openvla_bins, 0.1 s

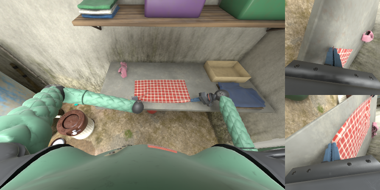R 446 49 850, -67 22 71, -67 -59 -45, 2. L -71 51 850, -17 -16 97, -18 -97 -19, 2. Base. Head 0 55. Camera 1571, 0 -57 -82

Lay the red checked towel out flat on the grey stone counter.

129 131 128 128 128 128 4 128 130 127 128 128 128 0 128 128 128 128 128
